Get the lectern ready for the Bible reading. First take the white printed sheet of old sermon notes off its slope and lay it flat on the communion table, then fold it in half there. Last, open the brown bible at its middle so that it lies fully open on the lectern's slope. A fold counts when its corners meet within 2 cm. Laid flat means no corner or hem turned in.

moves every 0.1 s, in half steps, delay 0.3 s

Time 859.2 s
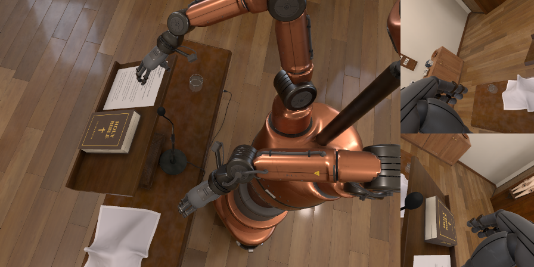C567 R480742405500600501414500449081t513490603i518589604m503590605r489590602e567660414 L513731301500600500586500552081t513510603i518411604m503411605r489410602e608659302

hold
Rm500499500
Ri498500500m500484499r500491501
Ri496500500m500463488r500464495
Ri496500500m501452468r502446473
Ri497500500m502463463r502455456
Rm502483472r502478459
Rr501496477
Rm500498494
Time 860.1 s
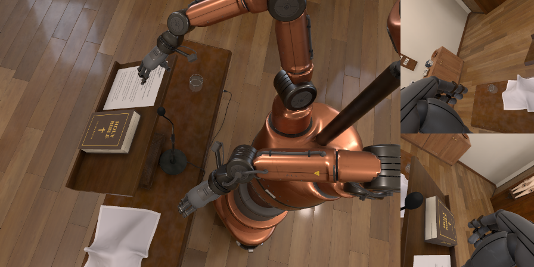C567 R480742405500600501414500449069t513490603i514589604m504554594r489555597e567660414 L513731301500600500586500551081t513510603i518411604m503411605r489410602e608659302

Rt500501500i500499500m500500496r500500497
R498500507501506494500t500504501i500496501
R492500516502516483500t500520504i500481504m500500497r500500498
R487500522503522478500t500507502i500493502m500500499r500501500
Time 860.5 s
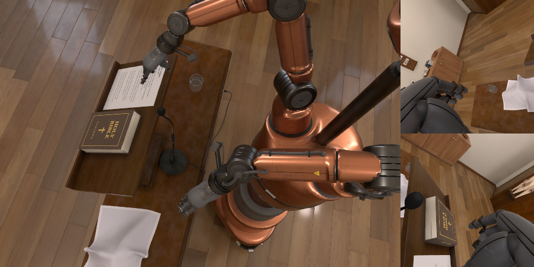C567 R480742405500600501414500449061t513489603i513589604m505537566r492533557e567660414 L513731301500600500586500551081t513510603i518411604m503411605r489410602e608659302

R485500527503526475500t500501500i500499500
R485500527505526476500t500498499i500503499
R485504527505524476500t500513501i500487501m500500498r500500498
R487510525503524475500t500502499i500498499m500500501r500499500 L503498500
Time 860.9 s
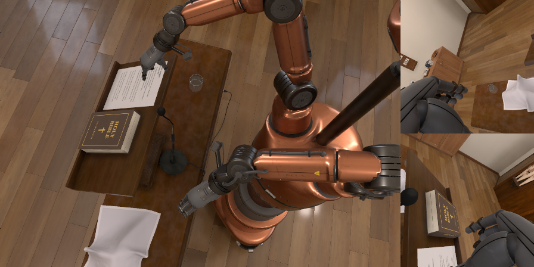C567 R479742408510599501410510458042t513501606i513576607m505537562r492534555e564661413 L513731301500600500586500552081t513510603i518411604m503411605r489410602e608659302

R488518527503524475500t500500499i500500499m500500501
R486528528505524476500t500495498i500505498m500500501r500500501
R485540529505524476500t500500499i500498499
R485552529503524475500t500503500
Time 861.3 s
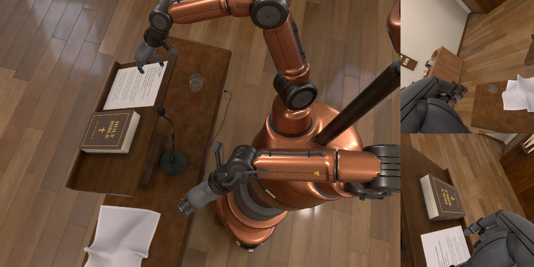C567 R477743414529596500407528476036t513506606i513572607m505537561r492534554e556664410 L513731300500600500586500552081t513510603i518411604m503411605r489410602e608659302

R486564531503524475500t500505500i500495500
R486574531505524476500t500505500i500494500
R484584532505526476500i500494500
R485588534505526476500t500503500i500495500
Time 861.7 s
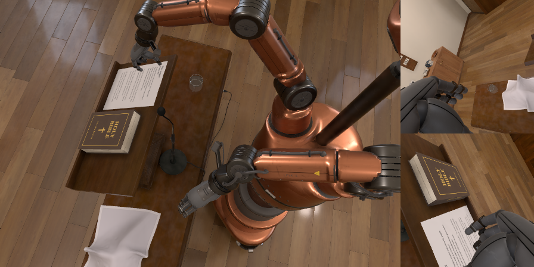C567 R474752420546589496411546494040t513503604i513574605m505537562r492534555e543672407 L513731301500600500586500552081t513510603i518411604m503411605r489410602e608659302

R487590532503524478500t500503500
R491568524502516483500t500504500
R496530511t500504500
R501504502500502500500t500504500i500496500
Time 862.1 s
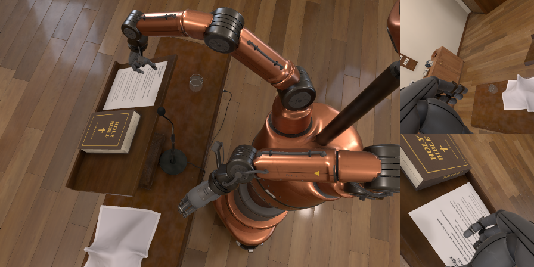C567 R471769427560579488422561511032t513507604i513568605m505537562r492534555e528688406 L513731300500600500586500552081t513510603i518411604m503411605r489410602e608659302

Rt501512499i501487498m500500498r500500498
Rt500505500i500495500m500500499r501500500
Rt499499500i499504500m500500501r500500501
Rt499495500i499508501m500500501r500500501
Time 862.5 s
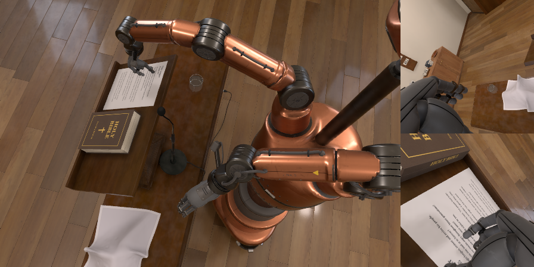C567 R470778430565574484428567518027t513512604i513566605m505537562r492534555e523697407 L513731301500600500586500551081t513510603i518411604m503411605r489410602e608659302

R498498501m500500501
hold
hold
hold
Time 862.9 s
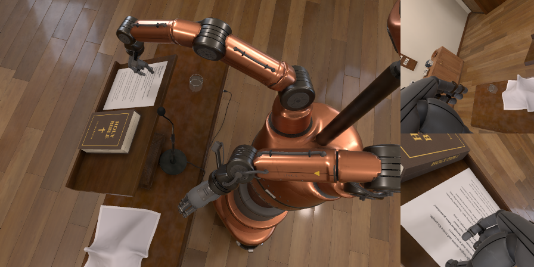C567 R470778430565574484428567518023t513515604i513564605m505537562r492534555e523697407 L513731301500600500586500552081t513510603i518411604m503411605r489410602e608659302

R500500500
R502504499
R515520496
R530534493
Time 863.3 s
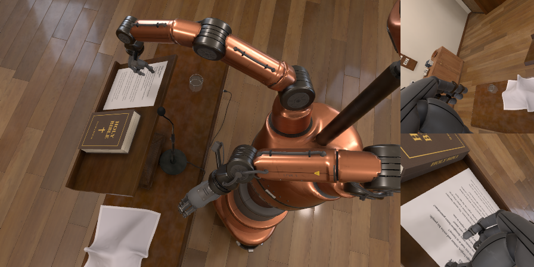C567 R470778430565575484428567518025t512513604i513566605m505537562r492534555e523697407 L513731301500600500586500552081t513510603i518411604m503411605r489410602e608659302

R536540491
R533538490
R522528493
R513518498
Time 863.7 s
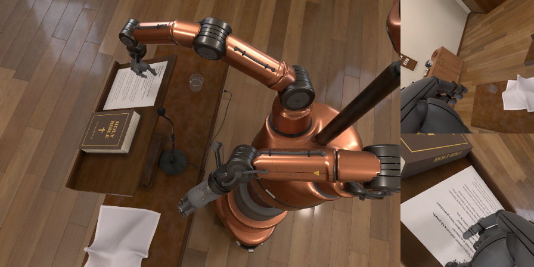C567 R473782429565574484428567518025t512513604i513566605m505537562r492534555e524696407 L513731301500600500586500552081t513510603i518411604m503411605r489410602e608659302

R509514498
R509510498
R506506498
hold
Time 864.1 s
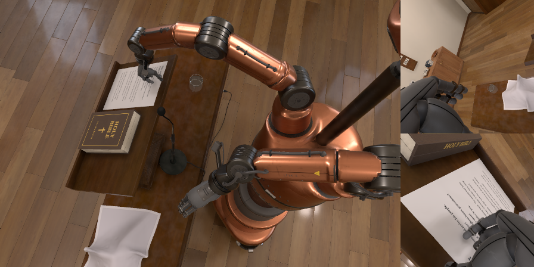C567 R478788428565574484428567518025t512513604i513566605m505537562r492534555e524695406 L513731301500600500586500552081t513510603i518411604m503411605r489410602e608659302

hold
R507500500500500497500
R509498498
R516494498501500502500
R524490495502500506500
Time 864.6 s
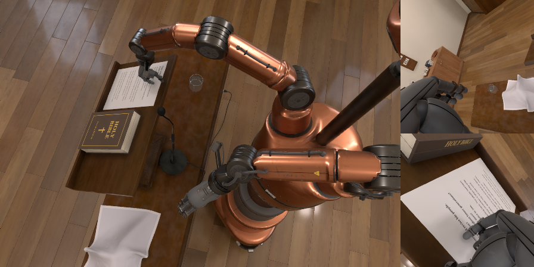C567 R478789428564575484427566518025t512513604i513565605m505537562r492534555e524694406 L513731301500600500586500552081t513510603i518411604m503411605r489410602e608659302

R531488494503500510500
R532488493504500515500
R532490493504500522500i500497500
R531492494506500528500i500499500
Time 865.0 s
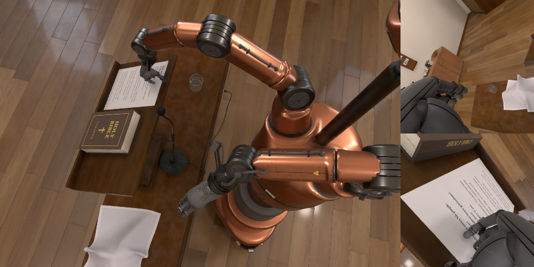C567 R480788427562577485426564518026t512513604i512567605m505537562r492534555e526691406 L513731301500600500586500552081t513510603i518411604m503411605r489410602e608659302

R530496493509500531500t501505500i501494500m500500499
R528498494508500534500t501512499i501488499m500500498r500500498
R524500495508502534500t502523495i503477495m500500497
R522502496508502534500t502525493i503473493m500500497r500500497
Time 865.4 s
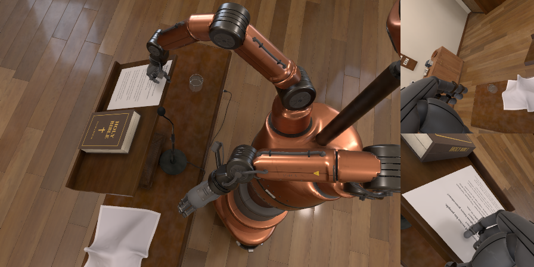C567 R486786426548587488416550521027t512513604i512568605m505537562r492534555e535680407 L513731301500600500586500552081t513510603i518411604m503411605r489410602e608659302

R520504497508500534500t502523491i504473491m500500497
R522506499508500534500t499488503i499506502m500500503r500500502
R520508497509500531500t499491504i499505503m500500503
R518510497506500528500t499493504i498504502m500500501r500500501
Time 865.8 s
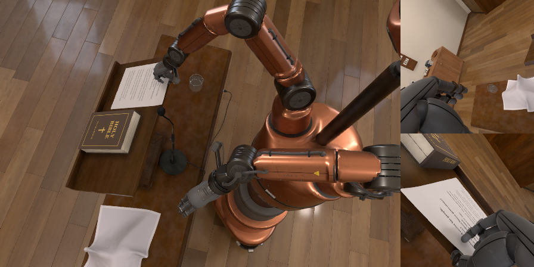C567 R488786425523597494406524524001t514532601i514554603m505537560r492534553e544672411 L513731300500600500586500552081t513510603i518411604m503411605r489410602e608659302

R509508498505500526500i499497500r500500499
R504508499504500522500t500503499i500495499r500500498
R502506499505500516500t500503499i500494499
R501504502502500513500
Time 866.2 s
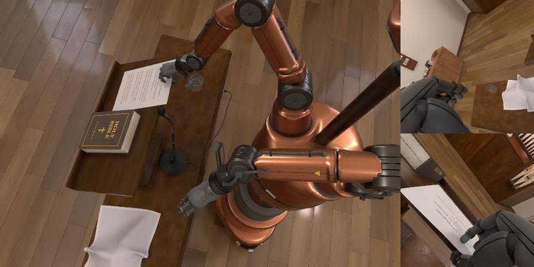C567 R491785425498600501403498524007t513527603i514557605m505537561r492534555e549671419 L513731300500600500586500552081t513510603i518411604m503411605r489410602e608659302

R503502500500500507500
hold
hold
hold
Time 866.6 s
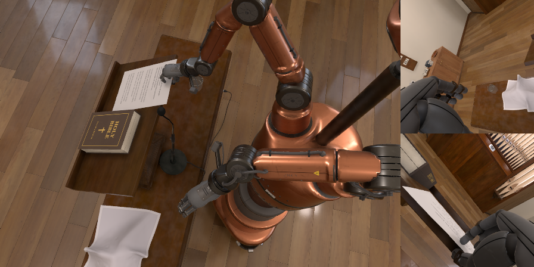C567 R490786425484599504404483524002t514531602i513554604m505537560r492534553e548673421 L513731301500600500586500551081t513510603i518411604m503411605r489410602e608659302

R500502500
R498500501m500500499
hold
R498498501t500501500r500500499
R500496500t500503500i501496499m500500499
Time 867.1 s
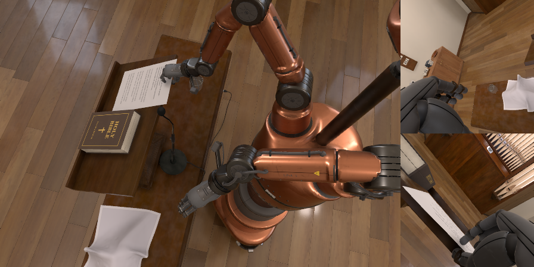C567 R490786425483598504404482524001t514531602i513553604m505536560r492534553e548674421 L513731301500600500586500552081t513510603i518411604m503411605r489410602e608659302

Rt500504500i501495499m500500498r500501498
R500496500t500505499i501494499
R500496500i500495499m500500497r500500498
R498496501t499500500i500498500r500501498
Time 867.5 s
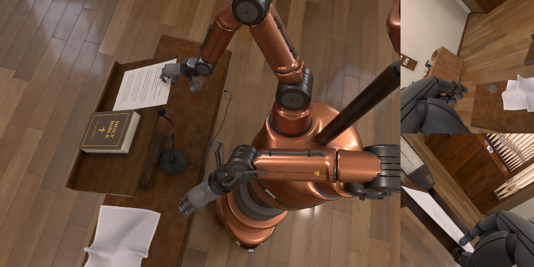C567 R490786425483599504404483524000t514533602i514551604m505536558r492534552e548673421 L513731301500600500586500552081t513510603i518411604m503411605r489410602e608659302

Rm500501499
R498496501t500500501i500499500
R498496501t500501500
R498496501t500502500i500498500r500499501
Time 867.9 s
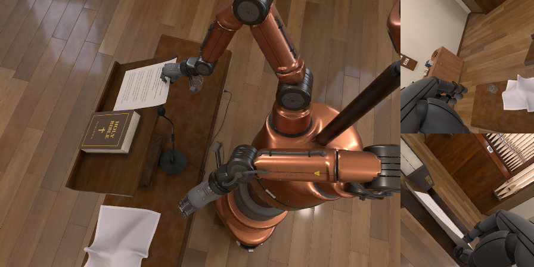C567 R489785425483599504404483524000t513535602i514548604m505537555r492535550e549673421 L513731301500600500586500552081t513510603i518411604m503411605r489410602e608659302

R497496500
R497496500m500500501
R497494500501500502500t500503499i500498499
R496492501502500506500t500504499i500497499
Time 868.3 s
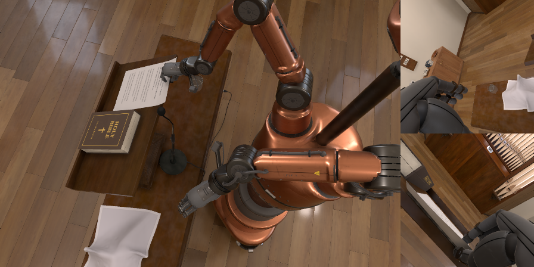C567 R489784425483599504404483524000t513535603i514547604m505537556r492535550e549673421 L513731301500600500586500552081t513510603i518411604m503411605r489410602e608659302

R494490502503500510500t500505499i500496499m500500499r500501499
R494486502504500515500t501506498i501494498m500500498r500501498
R494482502503500518500t501507498i501493498
R492476503503500518500m500500498r500501498
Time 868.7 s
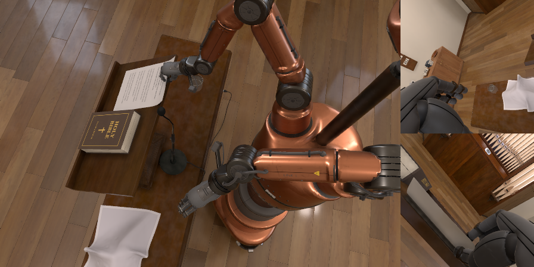C567 R488783425480598505405480524000t513535603i514547604m505537556r492535550e549672421 L513731301500600500586500552081t513510603i518411604m503411605r489410602e608659302

R490474503502500513500
R494482502503500508500t501508497i501492497
R497492500m500500499
hold
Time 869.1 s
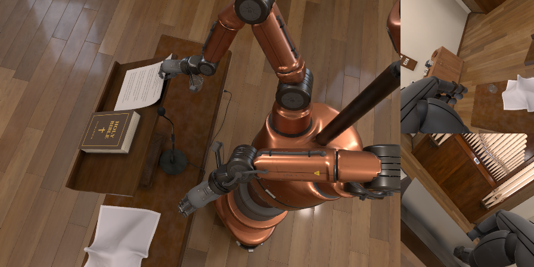C567 R486779426469595508408468523000t513536603i514547604m506537554r492536548e550672421 L513731301500600500586500552081t513510603i518411604m503411605r489410602e608659302

hold
hold
hold
R503500500
hold
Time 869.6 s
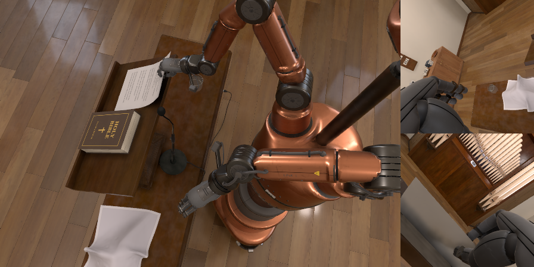C567 R485777426467594509409466522000t513536603i514546604m506537553r492536547e551671421 L513731301500600500586500552081t513510603i518411604m503411605r489410602e608659302

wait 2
R510472497498500494500t501506498i501494498
R519442495496500488500t501504499i501496499
R525430493496500488500t500503499i500497499m500500501
R525430493498500487500t500502499i500498499r500499501
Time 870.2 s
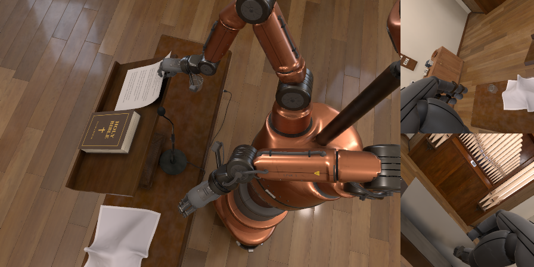C567 R485777426467594509409466522000t513536603i514546604m506537553r492536547e551671421 L513731301500600500586500552081t513510603i518411604m503411605r489410602e608659302

R522430496496500485500m500500502r500499502
R519434498496500485500t500501500i500499500m500500503
R518442497498500487500r500499502
R516448498497500490500r500499502
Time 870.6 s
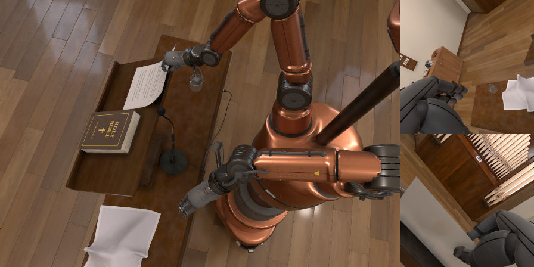C567 R490764425475597507406474523000t513535604i514547604m506537554r492536547e567661417 L513731300500600500586500552081t513510603i518411604m503411605r489410602e608659302

R517452499497500490500m500500502
R516456501497500492500
R512464499499500496500r500500501
R509472498499500496500
